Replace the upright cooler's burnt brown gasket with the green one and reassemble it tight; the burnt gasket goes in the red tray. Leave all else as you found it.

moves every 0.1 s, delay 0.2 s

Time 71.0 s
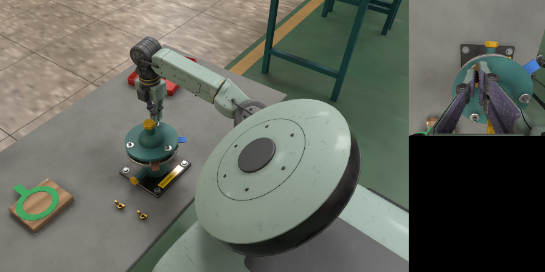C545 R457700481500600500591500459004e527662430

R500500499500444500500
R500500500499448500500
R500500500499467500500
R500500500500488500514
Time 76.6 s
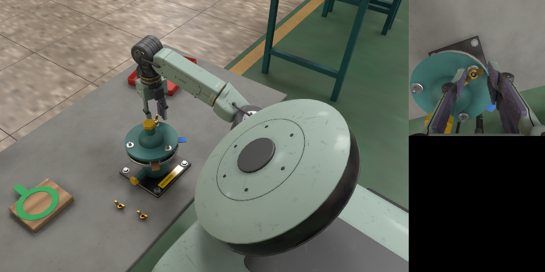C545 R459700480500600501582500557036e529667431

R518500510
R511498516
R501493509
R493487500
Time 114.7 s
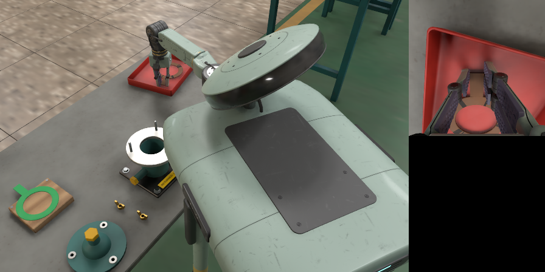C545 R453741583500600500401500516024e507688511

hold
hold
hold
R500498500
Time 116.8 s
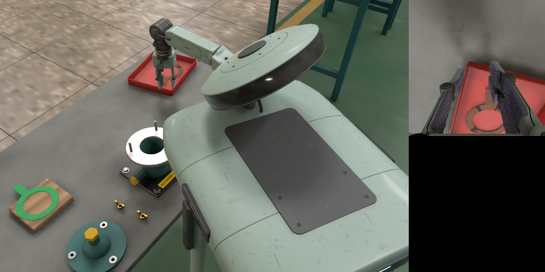C545 R458731565500600500401500516040e526681506

B469528508
B464533509
B460537510
B458538511
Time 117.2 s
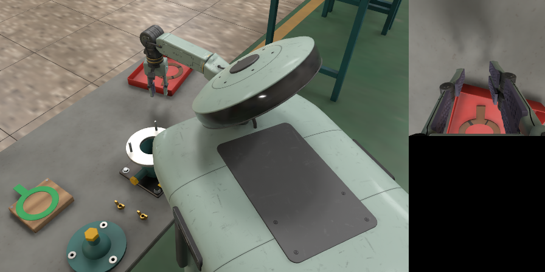C545 R447731545500600499401500514040e517681489

B456540511
B458539511
B460536511
B464533510
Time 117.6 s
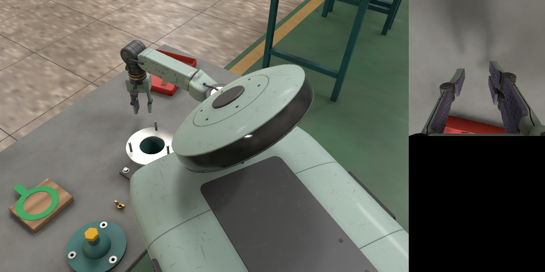C545 R435731521501600500401501511040e504681465

B469528508
B475523506
B482516504
B489510503
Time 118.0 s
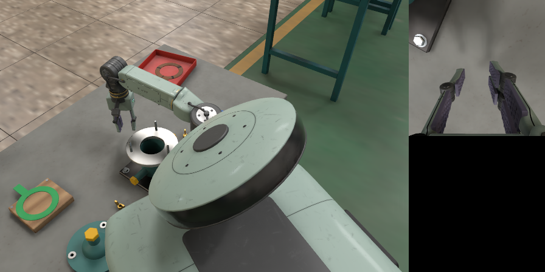C545 R424731498501600500400501508040e496681446

hold
hold
hold
hold
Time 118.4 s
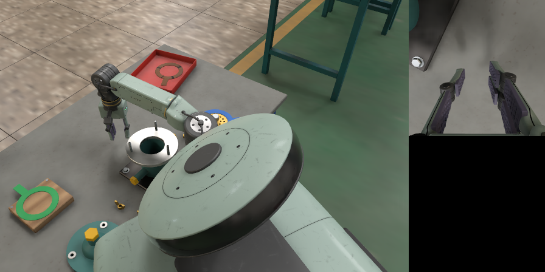C545 R421731493501600500400501507040e494681442

hold
hold
hold
R488498492500506500500
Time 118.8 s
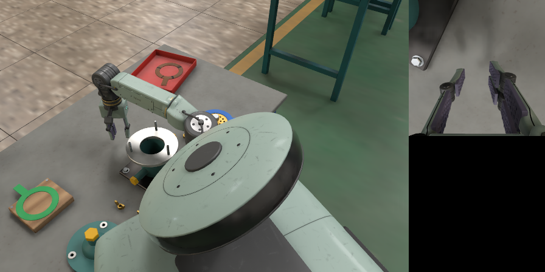C545 R421731493501600500400501507040e494681442

R475495482500514501500
R461492473501524500500
R452490467501533500500
R447490462500540500500
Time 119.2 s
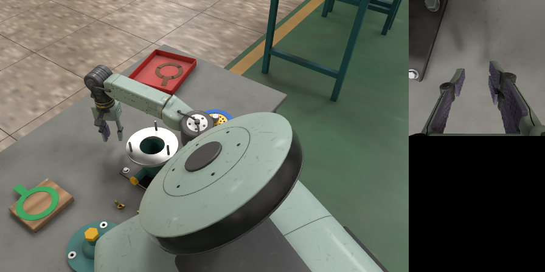C545 R408728484500600500406500533040e489679442

R446491462500545501500
R446495462500548501500
R445500461500550501500
R446505463500550500500
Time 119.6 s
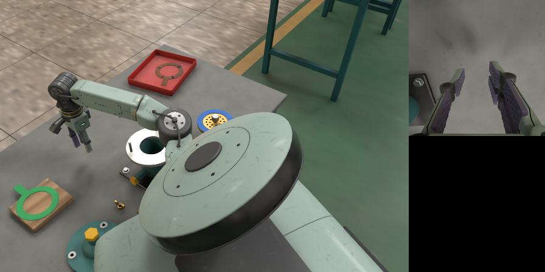C545 R388725470500600500440500580040e471675439

R446508462500550500500
R447510463501547501500
R448510464501544501500
R450510465500538501500
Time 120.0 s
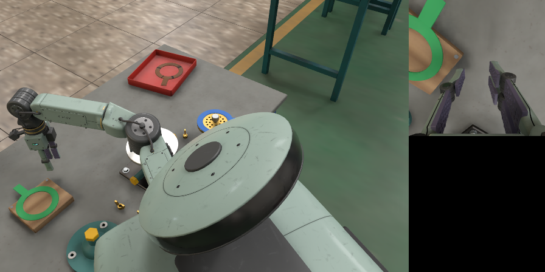C545 R364728454501600500510500600040e451675432

R455508469500531501500
R467506477501521501500
R480504486501512501500
R491502494
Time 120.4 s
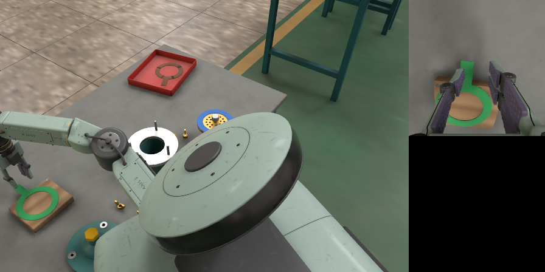C545 R344732440501600500554500584040e432678421

hold
R500500501500500500500
hold
hold
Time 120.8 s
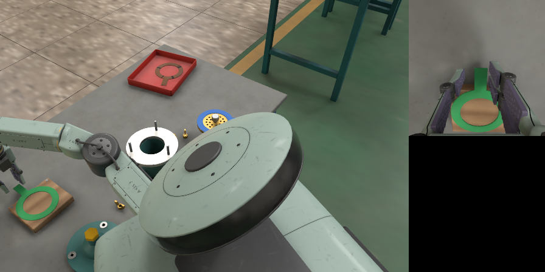C545 R342732439500600500558500581040e430679419

hold
hold
hold
R500500501
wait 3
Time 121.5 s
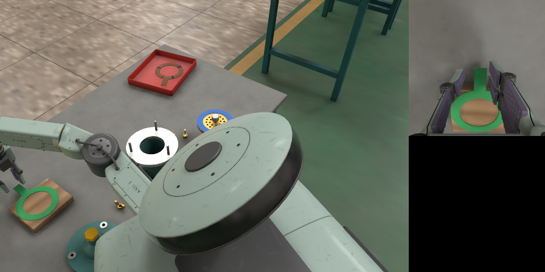C545 R342733439500600500558500582040e430679419

R502507503500501500500
R503513505
R502512504
R500505501
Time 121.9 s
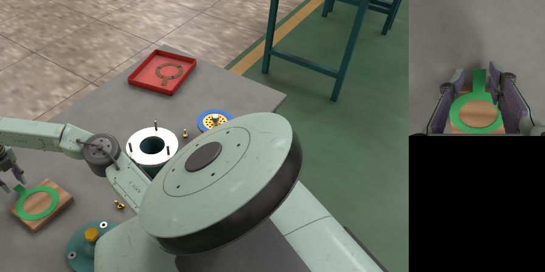C545 R343735440500600500559500581040e430680420

hold
R500500500500500500460
hold
hold
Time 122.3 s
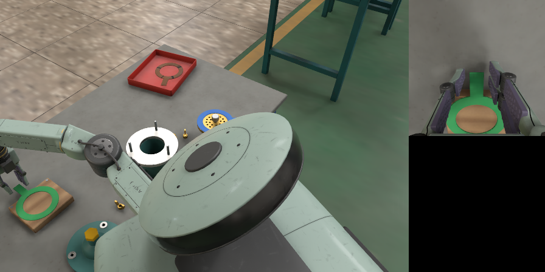C545 R343737441500600500559500581038e430681420

hold
hold
hold
hold
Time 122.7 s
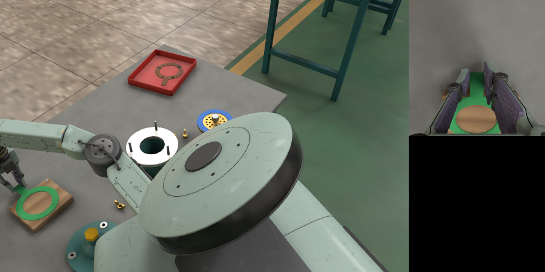C545 R343737441500600500559500581023e430681420

hold
hold
hold
R501491500
